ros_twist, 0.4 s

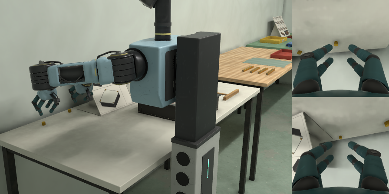R 565 -39 926, 65 -27 -71, 38 93 -1, 34, tips 18 -26 131, 19 25 131, -19 25 131, -19 -25 131. L 617 139 899, 41 -7 -91, 17 99 0, 35, tips 19 26 131, 19 -26 132, -19 -26 131, -19 26 131. Base. Camera -674 1162 1446, 55 -78 -30, -82 -57 0

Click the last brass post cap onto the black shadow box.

right_twist: {linear: {x: 0.118, y: -0.019, z: -0.054}, angular: {x: 0.00, y: 0.00, z: 0.00}}
right_gripper: {position: 0.034}
right_thumb: {thumb_x: 0.000, thumb_y: 0.000, thumb_z: 0.000}
right_index: {index_x: 0.000, index_y: 0.000, index_z: 0.000}
right_middle: {middle_x: 0.000, middle_y: 0.000, middle_z: 0.000}
right_ring: {ring_x: 0.000, ring_y: 0.000, ring_z: 0.000}
left_twist: {linear: {x: 0.052, y: -0.026, z: -0.032}, angular: {x: 0.00, y: 0.00, z: 0.00}}
left_gripper: {position: 0.035}
left_thumb: {thumb_x: 0.000, thumb_y: 0.000, thumb_z: 0.000}
left_index: {index_x: 0.000, index_y: 0.000, index_z: 0.000}
left_middle: {middle_x: 0.000, middle_y: 0.000, middle_z: 0.000}
left_ring: {ring_x: 0.000, ring_y: 0.000, ring_z: 0.000}
cmd_vel: {linear: {x: 0.000, y: 0.000}, angular: {z: 0.000}}
